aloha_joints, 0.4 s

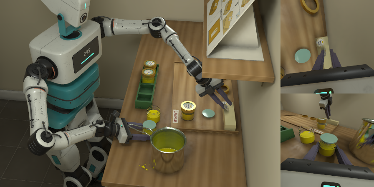R joints 63 49 -106 118 -31 -31 -82, 486 -27 21, 67 66 -34, 70 -71 0, 65. L joints 98 20 -119 57 72 -54 -17, 754 258 84, 59 24 -77, 71 29 64, 26. Torso joints 369. Base. Camera 1087 -1220 1290, -38 69 -61, 88 47 -1
[1.711, 0.348, -2.085, 0.994, 1.252, -0.936, -0.301, 0.20, 1.100, 0.860, -1.843, 2.060, -0.541, -0.542, -1.424, 0.51, 0.369, 0.000, 0.000, 0.000]

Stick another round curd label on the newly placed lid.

[1.711, 0.342, -2.077, 0.972, 1.262, -0.938, -0.323, 0.20, 1.102, 0.860, -1.844, 2.060, -0.538, -0.543, -1.425, 0.42, 0.369, 0.000, 0.000, 0.000]
